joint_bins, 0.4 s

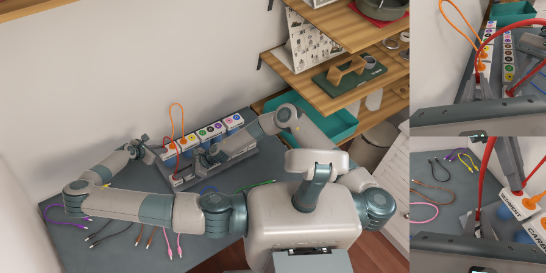R joints 89 -20 -136 77 18 -6 88, 500 355 74, 7 71 -70, 100 -8 1, 12. L joints 64 79 -93 102 125 -20 -58, 594 418 145, 56 -53 -64, -70 -71 -2, 13. Torso joints 803. Base. Camera -462 338 1559, 62 -6 -78, -6 -100 3

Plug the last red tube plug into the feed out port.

130 128 128 129 129 128 128 0 131 129 128 129 125 125 132 0 128 128 128 128
